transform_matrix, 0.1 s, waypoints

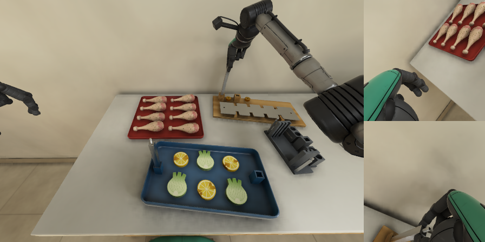R 748 -208 184, -1 1 -100, 99 -15 -1, 2, tips 15 33 124, 16 56 125, 7 43 68, -9 40 60, -21 40 54. L 392 408 204, 1 0 -100, -94 34 -1, 64, tips 15 -7 124, 24 -86 126, 6 -86 126, -10 -40 66, -21 -39 59. Base. Head 0 34. Camera 168 0 426, 71 0 -71, 0 -100 0
right matrix: 0.154 0.988 -0.009 0.748 0.988 -0.154 0.007 -0.208 0.005 -0.009 -1.000 0.184; gripper: 0.002; thumb: 0.015 0.033 0.124; index: 0.016 0.056 0.125; middle: 0.007 0.043 0.068; ring: -0.009 0.040 0.060; little: -0.021 0.040 0.054
left matrix: -0.344 -0.939 0.009 0.392 -0.939 0.344 0.000 0.408 -0.003 -0.009 -1.000 0.204; gripper: 0.064; thumb: 0.015 -0.007 0.124; index: 0.024 -0.086 0.126; middle: 0.006 -0.086 0.126; ring: -0.010 -0.040 0.066; little: -0.021 -0.039 0.059
base: 0.000 0.000 0.000
head: 0.002 0.601

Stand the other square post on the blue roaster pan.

right matrix: 0.032 0.999 -0.009 0.718 0.999 -0.032 0.007 -0.209 0.006 -0.010 -1.000 0.253; gripper: 0.000; thumb: 0.017 0.048 0.118; index: 0.019 0.040 0.119; middle: 0.007 0.044 0.064; ring: -0.010 0.040 0.058; little: -0.020 0.040 0.052
left matrix: -0.353 -0.936 0.014 0.392 -0.936 0.353 -0.006 0.408 0.000 -0.016 -1.000 0.204; thumb: 0.015 -0.008 0.124; index: 0.024 -0.087 0.126
head: -0.001 0.601
